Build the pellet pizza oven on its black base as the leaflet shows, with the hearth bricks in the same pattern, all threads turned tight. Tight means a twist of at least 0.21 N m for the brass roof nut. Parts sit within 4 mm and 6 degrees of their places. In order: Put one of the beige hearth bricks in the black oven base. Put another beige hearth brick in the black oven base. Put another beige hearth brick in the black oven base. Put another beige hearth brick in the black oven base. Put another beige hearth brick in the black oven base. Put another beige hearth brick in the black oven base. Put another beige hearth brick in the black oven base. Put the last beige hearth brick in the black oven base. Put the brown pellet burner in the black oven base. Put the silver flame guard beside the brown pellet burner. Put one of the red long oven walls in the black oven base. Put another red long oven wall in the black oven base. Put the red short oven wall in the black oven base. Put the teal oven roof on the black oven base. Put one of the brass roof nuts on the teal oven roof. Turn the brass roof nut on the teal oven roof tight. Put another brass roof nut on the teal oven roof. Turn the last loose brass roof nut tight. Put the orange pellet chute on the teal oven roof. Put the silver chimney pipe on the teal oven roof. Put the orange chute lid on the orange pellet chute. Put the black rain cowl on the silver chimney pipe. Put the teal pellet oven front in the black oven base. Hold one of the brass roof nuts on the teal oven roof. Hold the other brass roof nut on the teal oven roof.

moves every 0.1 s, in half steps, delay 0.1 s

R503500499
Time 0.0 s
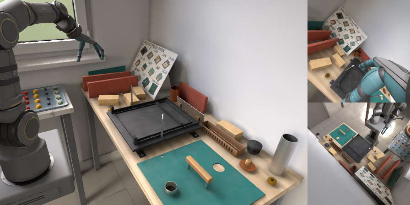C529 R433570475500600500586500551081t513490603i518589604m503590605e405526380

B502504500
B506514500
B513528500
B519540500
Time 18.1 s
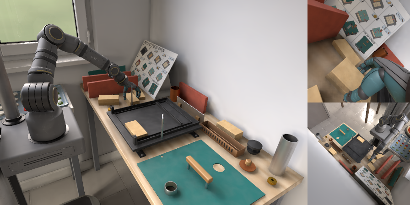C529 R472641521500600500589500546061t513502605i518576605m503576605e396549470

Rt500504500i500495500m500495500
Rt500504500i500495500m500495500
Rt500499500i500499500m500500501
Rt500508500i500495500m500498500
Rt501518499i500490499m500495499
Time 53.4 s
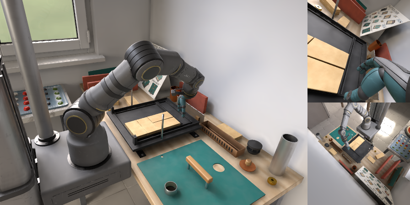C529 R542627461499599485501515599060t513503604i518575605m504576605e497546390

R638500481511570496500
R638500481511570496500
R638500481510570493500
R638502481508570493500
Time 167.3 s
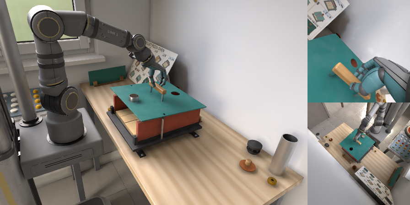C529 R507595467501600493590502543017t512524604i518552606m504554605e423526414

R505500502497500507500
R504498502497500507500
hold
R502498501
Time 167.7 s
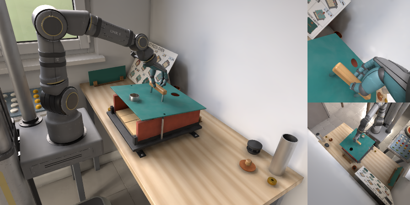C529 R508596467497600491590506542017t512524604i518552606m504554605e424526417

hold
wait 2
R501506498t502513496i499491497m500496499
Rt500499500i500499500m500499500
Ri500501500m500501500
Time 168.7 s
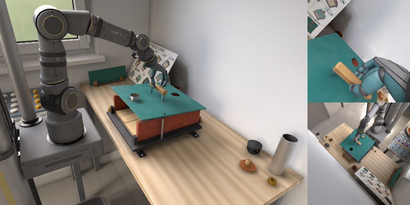C529 R508597467496600491590507542022t512522604i518555606m504557605e424526417

Rt500497500i500506499m499503500
Ri500504499m499501500
Ri500501500
R501502498500498500500
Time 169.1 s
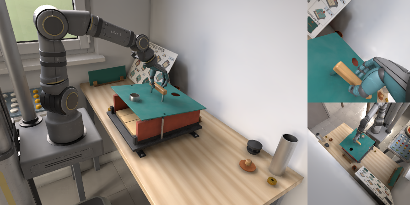C529 R508597467496600491590507542030t512518604i518561605m504560605e424526417

R501506498501494503500i500499500
R500512496504490506500
R500516496505488509500
R500516496506488507500
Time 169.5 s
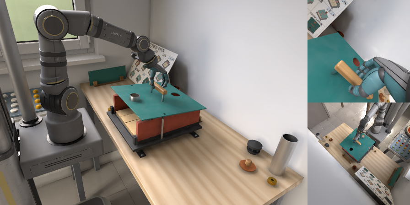C529 R508598467495600492589508545029t512518604i518560605m503560605e424526417

R500514496504490506500
R502510496505492504500
hold
hold
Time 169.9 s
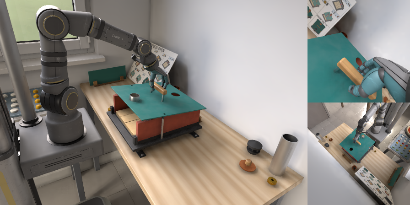C529 R507600467492600494586510550029t512518604i518560605m503560605e425526418

hold
Rt500505500i500496500m500495500
hold
Ri500496500m500495500
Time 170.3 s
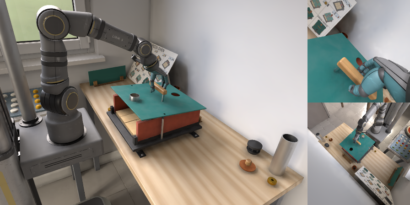C529 R508600467492600495585510551023t512521604i518557605m503557605e425526418

Rt500504500i500495500m500500499
Rt500504500i500501500m500501500
Ri500501500
Rt501503499i499495499m500498500
Rt501512496i499487497m500494498
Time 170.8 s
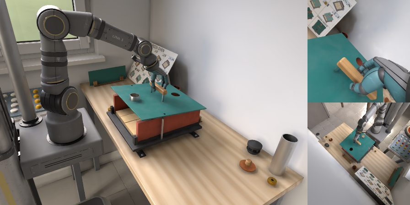C529 R508600467492600495586510551019t513525604i518556606m503557605e425526418

Rt502521492i499482494m500490497
Rt503523491i499482493m500491496
Rt503523491i499482493m500491497
hold
R501498498m501491497
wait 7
R499498502
R498498504
R497500507
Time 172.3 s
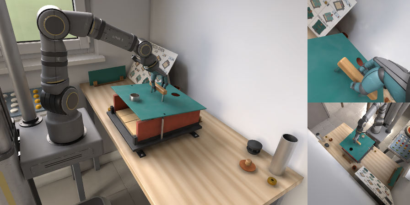C529 R508600467492599495585510551016t512526604i516555605m504555605e425526418

R496500509
R495500511
R496498509
R498498505
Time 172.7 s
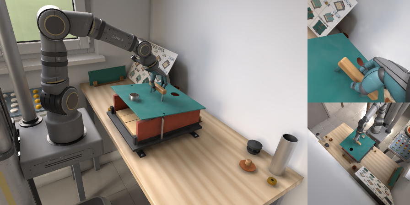C529 R507601468491599495586510551014t512527604i516553605m504554605e425526419

R499498502501502498500
R500498500502502496500
R501498498502502495500t502522491m500494497
R501498498502500495500
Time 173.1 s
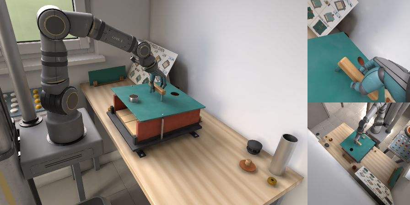C529 R506602468492600495586509550013t512527604i516553605m504553605e425526419

R501498498
hold
R501494498501500498500
hold
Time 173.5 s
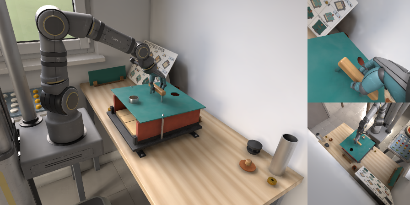C529 R506603468494600496586507550013t512527604i516553605m504553605e425526418

hold
hold
R500498500501500498500
R500502500
R500506500503498497500
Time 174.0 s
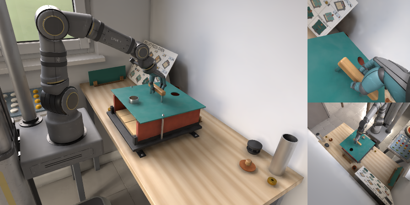C529 R506603468495600496586507550013t512527604i516553605m504553605e424526417

R501508498503498497500
R499508497503498497500
R499506497503500497500
R501504498
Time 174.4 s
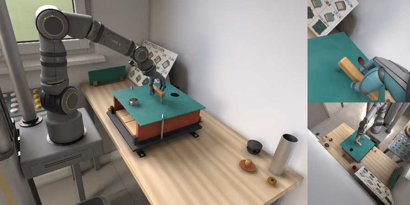C529 R506605468496600498586505551013t512527604i516553604m504553604e424526417

hold
Rt502522490i501484494m500494498
hold
hold
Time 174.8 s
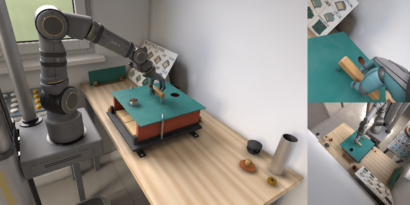C529 R506606468497600498586504551009t512529603i517551604m504550603e424526417

hold
R502498501
Rt501516494i499489496m500498499
Rt500505499i500496499m500499500
R502498501t500499500i500501500m500501500
Rt500499500i500502500m500502500
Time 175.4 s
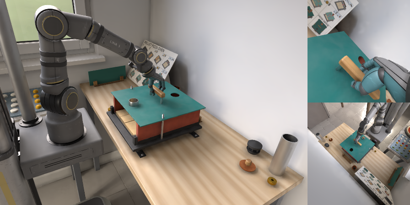C529 R506606468497600498586504551009t512529603i519551604m504549603e424526417

Rt500499500i500502500m500503500
Rt500499500i500502500m500503500
Rt500494500i500506500m500507500
Rt500490500i500508500m500508501
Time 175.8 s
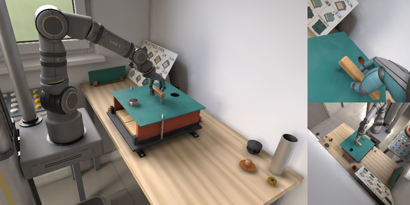C529 R506606468497600499586503551016t512526603i519555604m504554603e424526417

Rt500491501i499506501m500507502
Rm500505501
hold
Rt501500500i500501500
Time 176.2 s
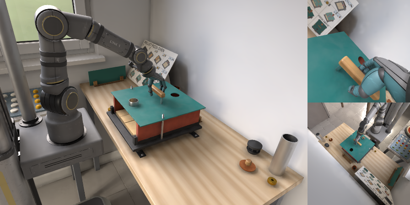C529 R506606468497600498586504551032t512517604i518561605m504561605e424526417

hold
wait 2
R502486501
R502470501
R502450501
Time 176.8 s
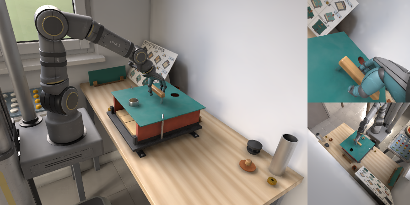C529 R506605468497600498586504551032t513517604i518562605m504562605e424526417

R499440502
R487446505500502500500
R469458515500504500500
R436474531500508500500
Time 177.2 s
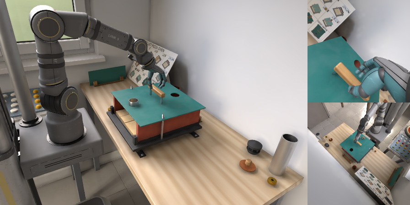C529 R504596469497600499586503550032t513517604i518562605m504562605e422526412

R408484544500510500500t500497500i500503500m500503500
R385490556501512498500t500495500i500505500m500505500
R376494561501514498500e468506468
R374496562501516498500e475504478
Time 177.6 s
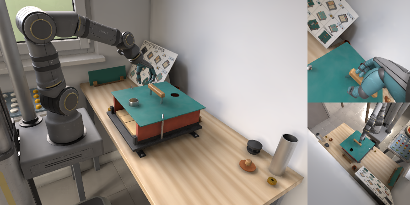C529 R488594476497600499589503545040t513513604i518566605m503566605e416527406

R374498562500516500500e482502487
R374502562500516500500e487500499
R374508562500516500500
R380528558501514498500
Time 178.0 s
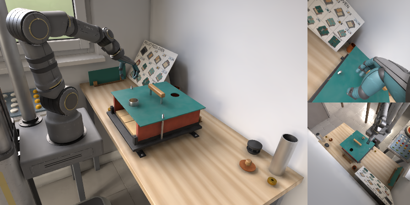C529 R470594485498600499592502538042t513512604i518567605m503567605e414527405

R390554554500514500500
R408584544500514500500
R426606537502514501500
R447624527502514501500
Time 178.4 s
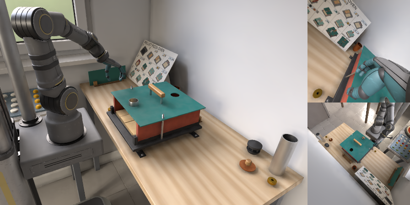C529 R453603493499600499595501531042t513512604i518567605m503567605e414526410

R461632518502514501500
R475636511502514501500
R483630508502514501500
R490616502503512499500
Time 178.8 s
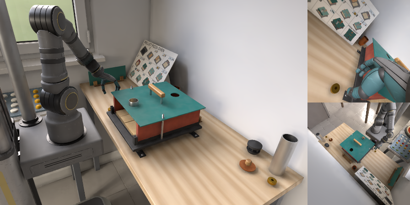C529 R447623496500600499597501524042t513512604i518567605m503567605e418526425

R495594502503510499500
R498562499
hold
R501510498500502500500
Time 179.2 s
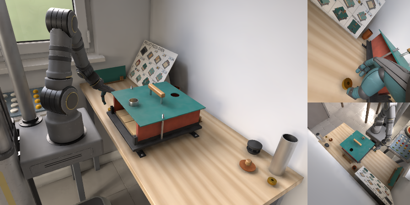C529 R446638497500600500598500519042t513512604i518567605m503567605e423530441

hold
hold
hold
R503512499
R503524499
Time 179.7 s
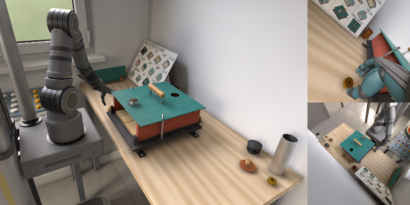C529 R445639497500600500598500518042t513512604i518567605m503567605e423530441

R503534499
R503534499
R503532499
R503526499t500503500i500497500m500498500
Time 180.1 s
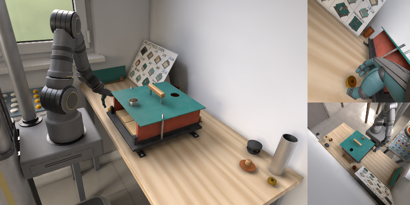C529 R446644497500600500598500518042t513512604i518567605m503567605e425532446

R503518499t500506500i500495500m500496500
Rm500496500
Rt500504500i500495500m500496500
Rt500503500i500495500m500496500
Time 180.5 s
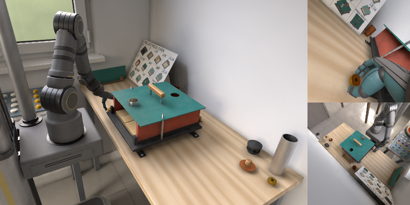C529 R446646497500600500598500518034t513517604i518563605m504563605e425533448

Rt500503500i500495500m500496500
Rt500503500i500495500m500496500
Rt500503500i500495500m500496500
Rt500499500i500501500m500496500
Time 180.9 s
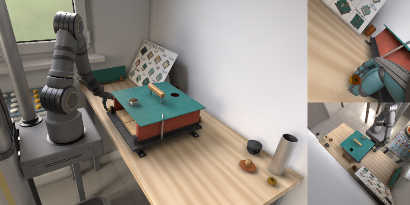C529 R446647497500600500598500518026t513520604i518557605m504559605e425533448

Ri500501500m500496501
Rm500496501
Rt500505499i500496499m500500499
Rt501511498i499492498m500499498
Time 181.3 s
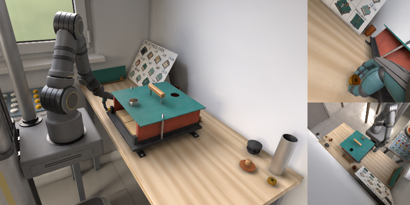C529 R446647497500600500598500518025t513518604i518558606m504554606e425533448

Rt501512497i499492498
Rt501513497i499492498m500497499
R501496498t501515496i500489497m500496499
R501480498
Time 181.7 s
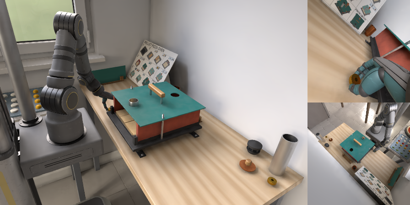C529 R446647497500600500598500518022t513521604i517556605m503555604e425533448

R501458498m500496499
R503426499502492501500
R503398497501482503500
R508374492499474502500
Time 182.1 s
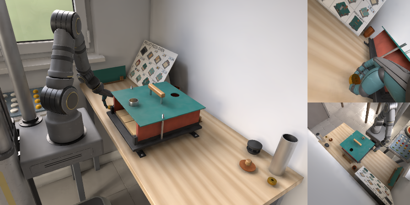C529 R446640497500600500598500520021t512521604i518556605m503554605e423529439

R512360488500470500500t502517495i499487496m500495498
R519354482500468500500t503519494i499486495
R524354476500466500500t503521493i499484495m501494498
R537362462500466500500e464512364
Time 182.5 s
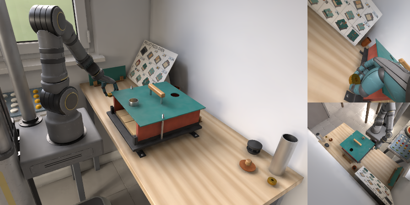C529 R448618495500600500594500535020t512522604i519556605m503554604e415526417

R550372448500464500500
R568398430498464499500
R584426415498464499500
R596458403498466499500
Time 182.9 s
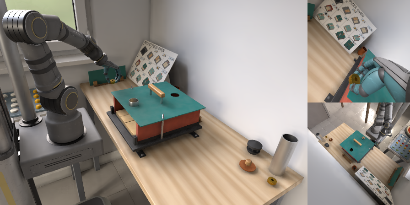C529 R456599487500600500586500552020t512522604i519555605m504554605e412530397

R604480395500466500500
R607492392500466500500e520540421
R607498392498466499500e531542426
R607500392498466499500
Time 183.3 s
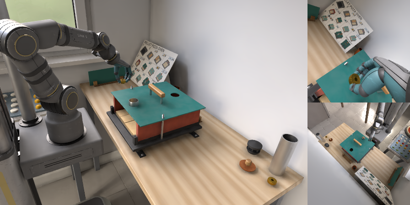C529 R472595471499600501575500567020t512522604i519555605m504554605e414536384

R608502390498466499500
R608502390498466499500
R608502390499466497500e558552445
R608504390497466497500t504521493e565556448
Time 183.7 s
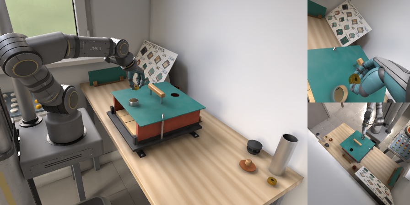C529 R488595454499600501561500579020t512522604i519555605m504554605e422543374

R608508390496466498500e571560455
R604518393496468498500e572560462
R597528401498470499500
R576544422498472499500
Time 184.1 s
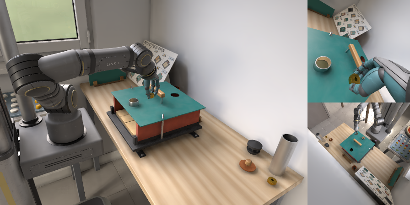C529 R505596437500600500546500589020t513522604i519555605m504553605e433553367

R555554446498478499500
R530544472498484499500
R515526487
hold
